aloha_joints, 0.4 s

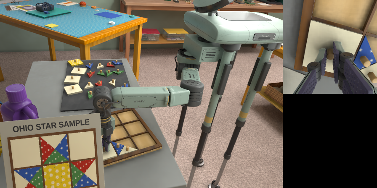R joints -72 101 91 75 79 92 60, 730 341 51, 0 0 -100, -89 -45 0, 10. Torso joints 571. Base. Camera 798 1024 750, -25 -81 -53, -96 25 7
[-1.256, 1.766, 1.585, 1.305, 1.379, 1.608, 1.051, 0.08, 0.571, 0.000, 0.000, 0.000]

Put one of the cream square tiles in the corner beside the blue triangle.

[-1.257, 1.761, 1.588, 1.309, 1.383, 1.602, 1.049, 0.00, 0.571, 0.000, 0.000, 0.000]
